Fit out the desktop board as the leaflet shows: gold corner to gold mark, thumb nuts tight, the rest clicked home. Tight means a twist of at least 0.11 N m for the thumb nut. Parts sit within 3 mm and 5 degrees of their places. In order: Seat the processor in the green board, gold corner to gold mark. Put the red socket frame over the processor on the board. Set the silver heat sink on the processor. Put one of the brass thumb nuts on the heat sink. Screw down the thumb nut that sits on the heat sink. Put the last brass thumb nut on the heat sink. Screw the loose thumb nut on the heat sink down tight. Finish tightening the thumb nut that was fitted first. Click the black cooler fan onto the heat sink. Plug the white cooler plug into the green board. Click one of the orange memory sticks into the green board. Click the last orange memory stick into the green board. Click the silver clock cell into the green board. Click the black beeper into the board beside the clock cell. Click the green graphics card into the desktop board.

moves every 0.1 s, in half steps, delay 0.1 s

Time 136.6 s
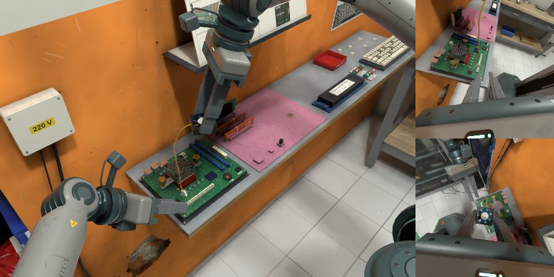C542 R498610385470595493478500597049e582556446 L484656367557567548581466452025e457605251

hold
L507496517502500498500
L510496535504500498500
L512496549504500498500
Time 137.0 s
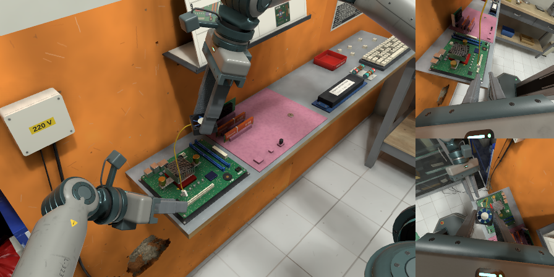C542 R498610385470595493477500597049e582556446 L484656368557566548580465452025e457605251

L512498551504500500500
L512498549
L513498543502500500500
L510496529
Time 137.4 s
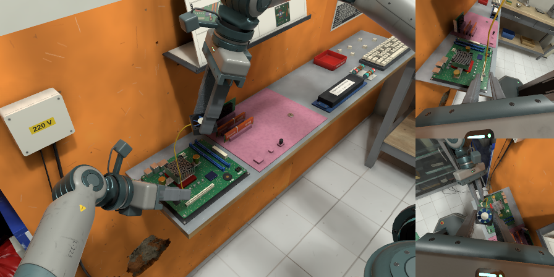C542 R498610385470595493478500597049e582556446 L486656377558565549580466451025e455607259

hold
hold
hold
L504498500500500500474
hold
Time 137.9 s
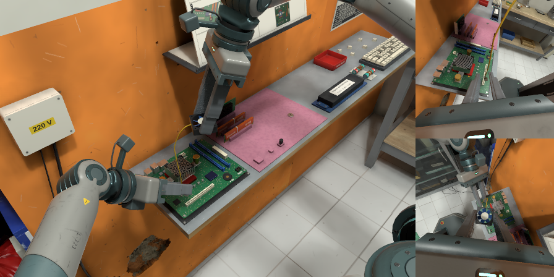C542 R498610385470595493477500597049e582556446 L487655380558565549580466451025e454608262

hold
hold
L502498498
hold
hold
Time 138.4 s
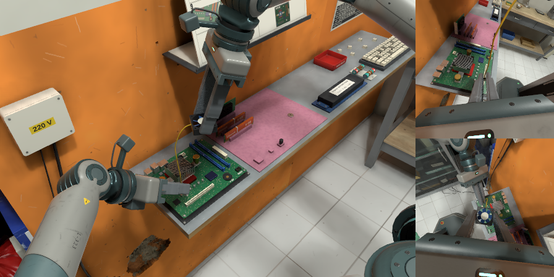C542 R498610385470595493477500597049e582556446 L487656380558565549580466451008e454608262

hold
R495486508500510500500 L498494504502500504500
R487480515500520500500 L492492505502498506500
R480500521500530500500 L483488509503496508500
R480532523500536502500 L479484511503494510500
